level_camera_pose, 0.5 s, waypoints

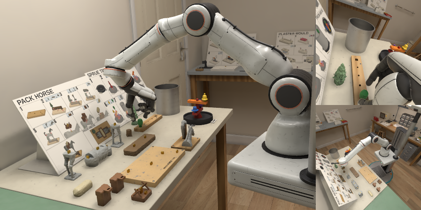R -117 452 1430, -13 97 19, 83 0 56, 22, tips 22 36 176, 21 98 177, 9 62 105, -14 57 94, -30 55 84. Base. Camera 1341, -2 27 96, 100 8 0
R471613608487597519583500556022t500500500i500500500m500500500r500500500l500500500 B500500500

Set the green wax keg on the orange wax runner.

R471618608487597519583500556020t500502500i500499500
